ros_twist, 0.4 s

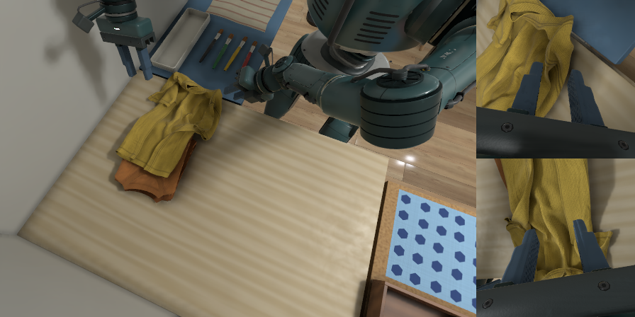R 482 -313 213, 26 26 -93, 38 -91 -15, 39. L 301 -171 86, 25 -65 -72, -50 55 -67, 29. Base. Camera 631 146 684, -29 -25 -93, -68 74 1

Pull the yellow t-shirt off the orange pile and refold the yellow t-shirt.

right_twist: {linear: {x: 0.013, y: 0.007, z: 0.007}, angular: {x: -0.04, y: -0.05, z: 0.16}}
right_gripper: {position: 0.043}
left_twist: {linear: {x: 0.047, y: 0.060, z: 0.048}, angular: {x: -0.22, y: 0.42, z: 0.46}}
left_gripper: {position: 0.029}
cmd_vel: {linear: {x: 0.000, y: 0.000}, angular: {z: 0.000}}
